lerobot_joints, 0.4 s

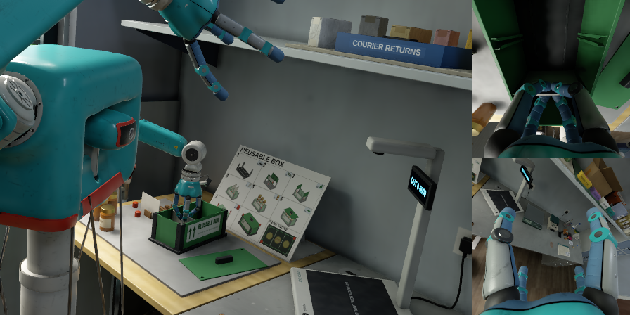R joints 44 90 10 120 104 -68 112, 409 -305 695, 75 51 -43, 54 -84 -4, 126, tips 0 -73 123, 72 0 123, 0 72 123, -72 0 123. L joints -31 57 8 106 -121 77 14, 180 554 92, -3 -4 -100, 97 24 -4, 4, tips 0 9 123, 8 0 123, 0 -9 123, -9 0 124. Torso joints 550. Base. Camera 486 -1010 730, -10 96 -26, 98 14 12
{"right_j1.pos": 44.0, "right_j2.pos": 90.2, "right_j3.pos": 9.9, "right_j4.pos": 120.4, "right_j5.pos": 103.6, "right_j6.pos": -68.2, "right_j7.pos": 112.4, "right_grip.pos": 100, "right_thumb_x.pos": 0.0, "right_thumb_y.pos": -72.6, "right_thumb_z.pos": 123.2, "right_index_x.pos": 72.4, "right_index_y.pos": 0.0, "right_index_z.pos": 123.3, "right_middle_x.pos": 0.0, "right_middle_y.pos": 72.4, "right_middle_z.pos": 123.3, "right_ring_x.pos": -72.4, "right_ring_y.pos": 0.0, "right_ring_z.pos": 123.3, "left_j1.pos": -31.2, "left_j2.pos": 57.3, "left_j3.pos": 7.8, "left_j4.pos": 106.4, "left_j5.pos": -120.6, "left_j6.pos": 77.1, "left_j7.pos": 13.7, "left_grip.pos": 3, "left_thumb_x.pos": 0.0, "left_thumb_y.pos": 8.5, "left_thumb_z.pos": 122.6, "left_index_x.pos": 8.5, "left_index_y.pos": 0.0, "left_index_z.pos": 123.4, "left_middle_x.pos": 0.0, "left_middle_y.pos": -9.1, "left_middle_z.pos": 123.1, "left_ring_x.pos": -8.6, "left_ring_y.pos": 0.0, "left_ring_z.pos": 123.9, "t1.pos": 549.9, "forward.pos": 0.0, "left.pos": 0.0, "turn_left.pos": 0.0}

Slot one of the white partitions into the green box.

{"right_j1.pos": 43.8, "right_j2.pos": 90.1, "right_j3.pos": 10.1, "right_j4.pos": 120.5, "right_j5.pos": 103.5, "right_j6.pos": -68.2, "right_j7.pos": 112.4, "right_grip.pos": 100, "right_thumb_x.pos": 0.0, "right_thumb_y.pos": -72.5, "right_thumb_z.pos": 123.2, "right_index_x.pos": 72.3, "right_index_y.pos": 0.0, "right_index_z.pos": 123.3, "right_middle_x.pos": 0.0, "right_middle_y.pos": 72.3, "right_middle_z.pos": 123.3, "right_ring_x.pos": -72.3, "right_ring_y.pos": 0.0, "right_ring_z.pos": 123.3, "left_j1.pos": -33.2, "left_j2.pos": 58.3, "left_j3.pos": 11.3, "left_j4.pos": 109.4, "left_j5.pos": -118.9, "left_j6.pos": 79.4, "left_j7.pos": 14.4, "left_grip.pos": 21, "left_thumb_x.pos": 0.0, "left_thumb_y.pos": 22.0, "left_thumb_z.pos": 122.4, "left_index_x.pos": 22.0, "left_index_y.pos": 0.0, "left_index_z.pos": 123.0, "left_middle_x.pos": 0.0, "left_middle_y.pos": -21.8, "left_middle_z.pos": 122.8, "left_ring_x.pos": -22.2, "left_ring_y.pos": 0.0, "left_ring_z.pos": 122.7, "t1.pos": 550.3, "forward.pos": 0.0, "left.pos": 0.0, "turn_left.pos": 0.0}
